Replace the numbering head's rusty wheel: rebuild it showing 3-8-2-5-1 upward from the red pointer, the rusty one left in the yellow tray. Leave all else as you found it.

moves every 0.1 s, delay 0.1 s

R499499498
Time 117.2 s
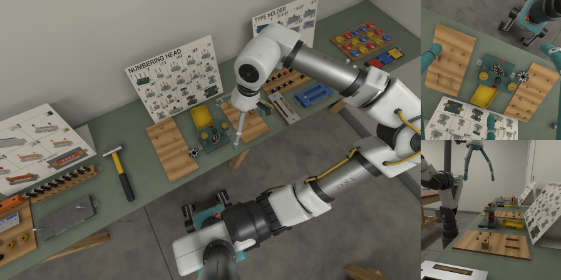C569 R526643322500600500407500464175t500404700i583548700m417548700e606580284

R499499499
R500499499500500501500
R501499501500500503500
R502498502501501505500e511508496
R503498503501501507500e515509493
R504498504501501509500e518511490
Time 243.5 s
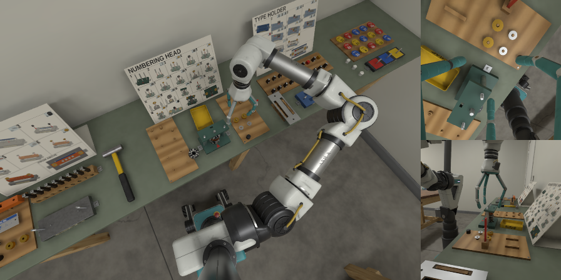C569 R527673346503600496548495413096t500446700i547527700m453527699e607615314

R446500461497500499500e465485517
R449503462e466487515
R460512470498500500500
R474522480
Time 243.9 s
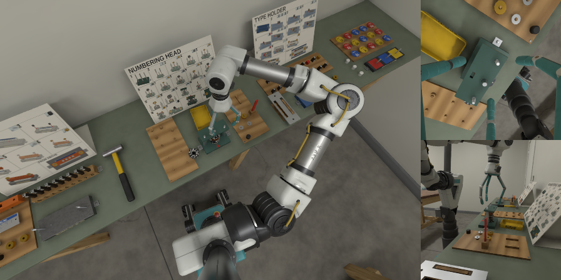C569 R509675332505600493548491413096t500446700i547527700m453527699e592608321

R488527490499500500500
R496526495
R499517498
R499509498
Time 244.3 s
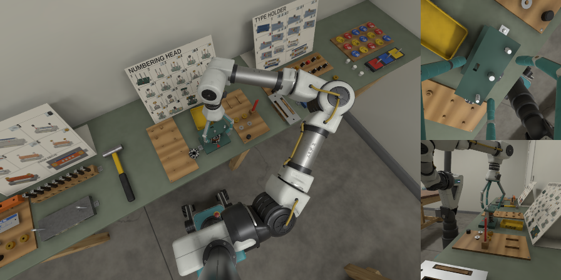C569 R506683330505600492548490413096t500446700i547527700m453527699e590611323

hold
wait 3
Rt500503500i498499500m503499500
Rt500505500i496498500m505498500
Rt500505500m504497500
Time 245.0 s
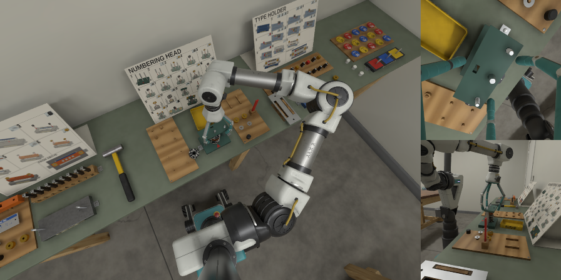C569 R506684330505600492548491413093t500448700i546527700m455526699e590611324

Rt500505500i496498500m504497500
Rt500505500i496498500m504497500
Rt500505500i496497500m504498500
Rt500501500i496497500m504498500
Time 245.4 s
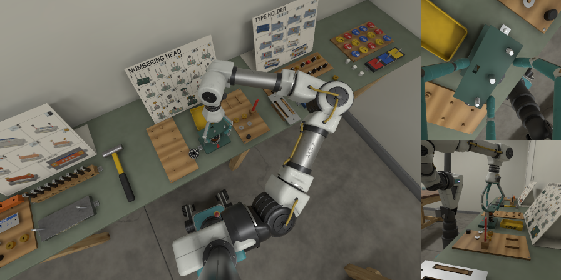C569 R506684330505600492548491413080t500454700i541524700m460523699e590611324

Rt500499500i496497500m504498500
Ri496497500m499500500
Ri496497500
Rt500503499i497498499m503497499
Rt500508499i492495498m510494499
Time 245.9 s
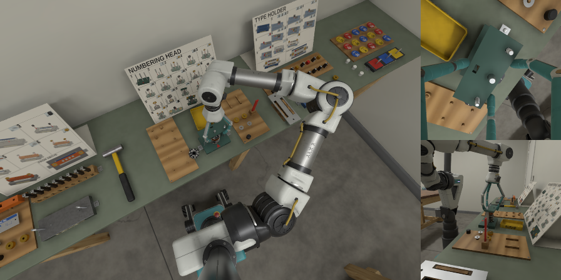C569 R506684330505600492548491413077t500453700i537522700m461523699e590611324

Rt500512498i487492497m515491498
Rt500512499i488491498
Rt500515498i490489498m509490498
Ri494489499m505490499
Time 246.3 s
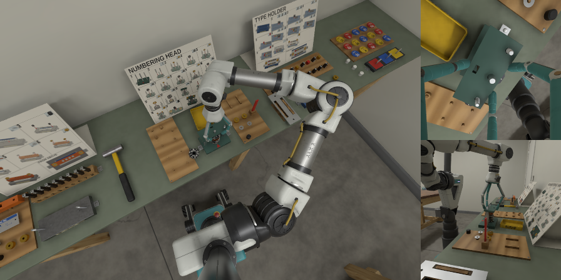C569 R506684330505600492548491413065t500455699i529521698m471521699e590611324

R500498499501500500500t500514499i496488499m504489499
R500495498505500503500
R500492497508500505500
R500487497508500505500i497487498m503488498
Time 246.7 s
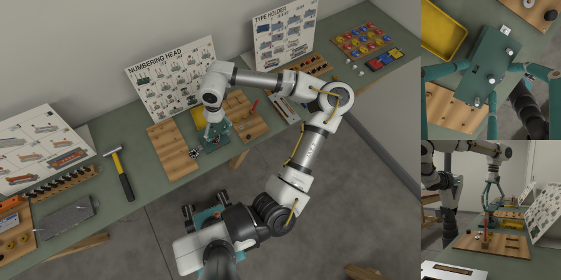C569 R506684330503600496549495413065t500455699i529520699m471521699e592611322

R500483498
R499481499
R499479500i498487498m502489498
R502477506e504494495
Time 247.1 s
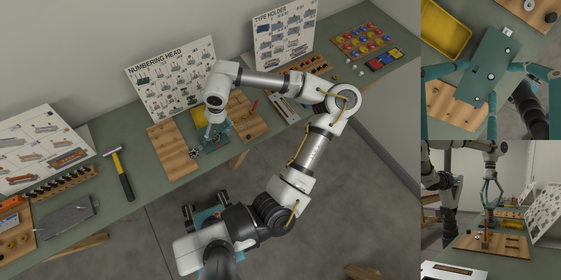C569 R506679330500600500549500413065t500454699i529520699m470520699e594610321

R507477514m501488499e507496494
R517483530e512502494
R526490543
R532495553
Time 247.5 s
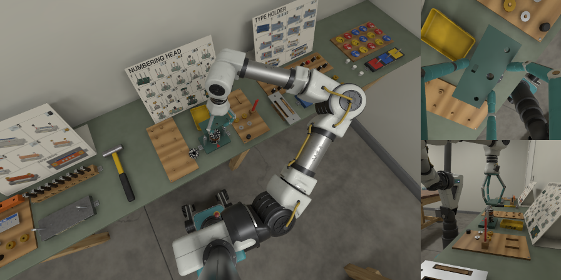C569 R510673339500600500549500413065t500453700i529519699m470519699e597610319

R535498557
R535498558
R535499559
R535500559e505508500
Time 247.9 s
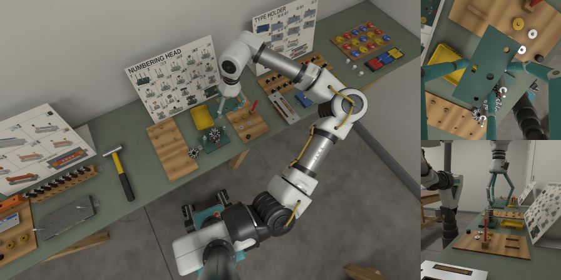C569 R522673358500600499549499413065t500453700i529518699m470519699e600614319

R535503558e502506501
R531513552
R527525544
R518539531
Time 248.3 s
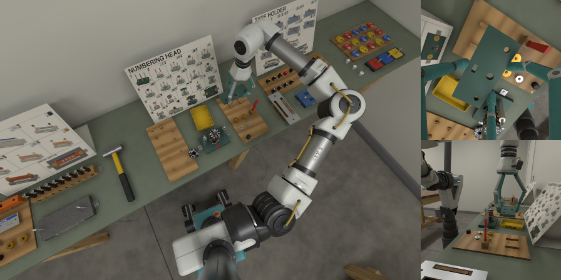C569 R531676375500600499549499413065t500453700i529518699m470519699e600615319

R511548518
R505553507
R501551501
R500542499
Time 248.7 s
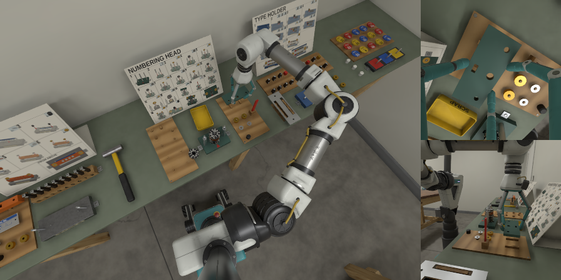C569 R535694381500600500549499413065t500453700i529518699m470519699e601624321

R499532498
R499521498e501508501
R499514498e500504501
R499507498
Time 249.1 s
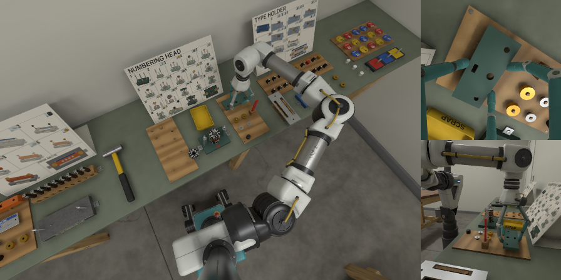C569 R535703381500600500549500413065t500453700i529518699m470519699e602627322

hold
hold
hold
Rt500508499i499495500m501495500
Rt500499500i500500501m501500500
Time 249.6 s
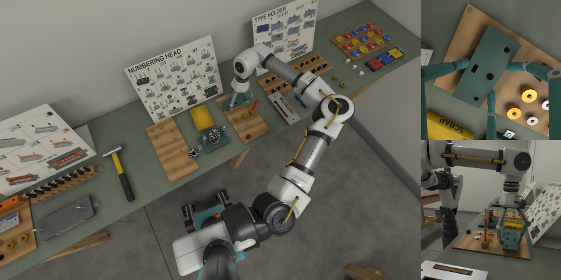C569 R535705381500600500549500413066t500452700i529519699m470519699e602627322

Ri501500500m499500500
Rt500499500i502500500m498501500
Rt500499500i503501500m497501500
Rt500498500i503501500m497501500
Rt500492500i512506500m488505500
Ri513506500m488506500
Rt500497500m491504500
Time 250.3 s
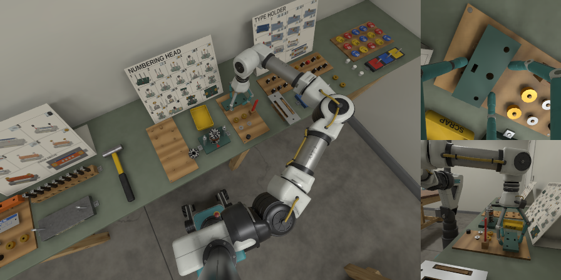C569 R535705382500600500549500413085t500444700i539523699m461523699e602627322

Rt500502500m496502500
R499493499t500504500
R499483499t500504500
R499468499
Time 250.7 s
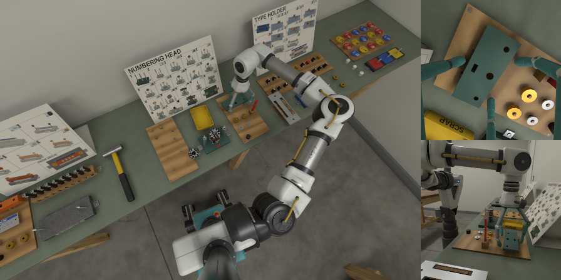C569 R535705381500600500549500413093t500445700i545526699m455526699e602627322

R499455498
R496445493
R492439485
R484444471t500505499i495497500m505497500e498477493
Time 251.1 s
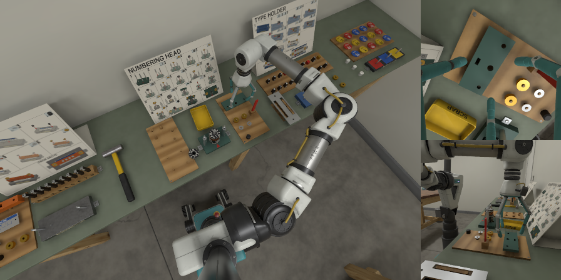C569 R535690381500600500549500413092t500448700i545526699m455526699e601621321

R476457457t500511499i490494500m510494500e499480493
R469472446t500512500i490494500m510494500
R466486441t500502500i497498500m503498500
R464494438t500506499i492495499m508495499
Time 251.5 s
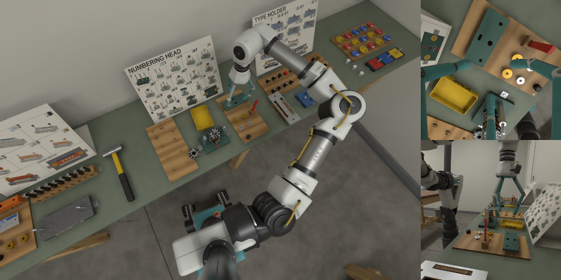C569 R529677370500600501549501413071t500458699i536521699m464521699e601616319

R464497437t500504500i497498500m503498500
R464498436t500504500i496498500m504497500
R464499436t500500501i501501501m499501501e489489502
R466501441e487488503
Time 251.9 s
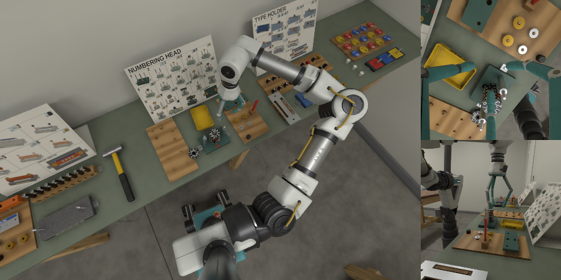C569 R517675349500600501549501413060t500463699i531518699m469518699e600613319

R470504448m499501500e487489503
R478511462
R488519477
R495526490
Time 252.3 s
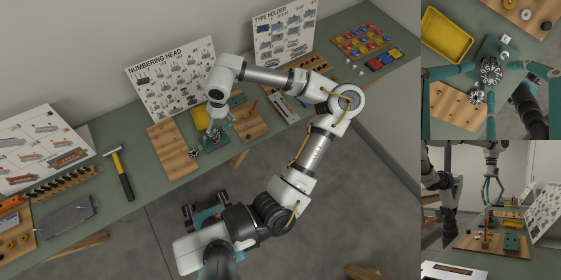C569 R507677332500600501549501413062t500462700i532519700m468519699e595609320

R499529497
R500524498
hold
R499505498
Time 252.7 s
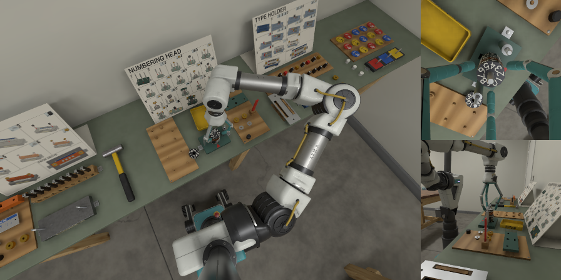C569 R506686330500600500549500413062t500462700i532519700m468519699e594612322

hold
hold
hold
Rt500503500i498498500m502499500
Rt500505500i496497500m504497500
